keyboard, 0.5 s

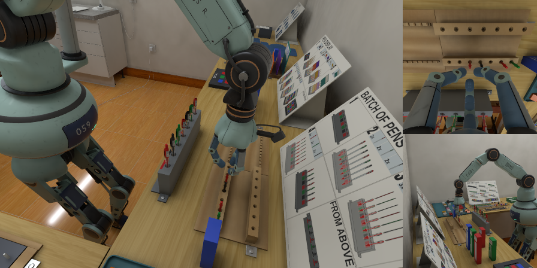R 95 392 372, 0 100 0, -70 0 -71, 17, tips 0 -16 147, 14 9 147, -15 8 146. Base. Camera 1270, 4 62 78, 100 -6 0

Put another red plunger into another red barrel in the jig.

> d2 f25
